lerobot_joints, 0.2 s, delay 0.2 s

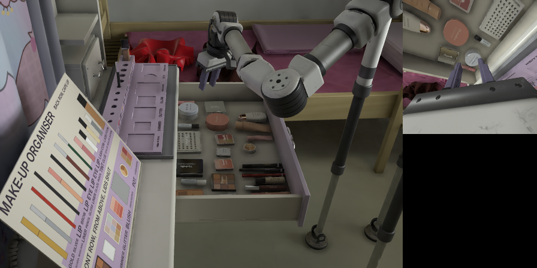R joints -31 60 95 118 129 91 -27, 618 -260 158, 17 -14 -97, 84 54 7, 37. Torso joints 664. Base. Camera 884 899 804, -17 -80 -58, -98 20 2
{"j1.pos": -30.7, "j2.pos": 59.7, "j3.pos": 95.1, "j4.pos": 117.9, "j5.pos": 128.7, "j6.pos": 90.6, "j7.pos": -27.2, "grip.pos": 34, "t1.pos": 664.5, "forward.pos": 0.0, "left.pos": 0.0, "turn_left.pos": 0.0}

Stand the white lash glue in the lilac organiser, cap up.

{"j1.pos": -40.6, "j2.pos": 50.4, "j3.pos": 105.7, "j4.pos": 122.9, "j5.pos": 154.3, "j6.pos": 86.4, "j7.pos": -51.4, "grip.pos": 34, "t1.pos": 664.4, "forward.pos": 0.0, "left.pos": 0.0, "turn_left.pos": 0.0}
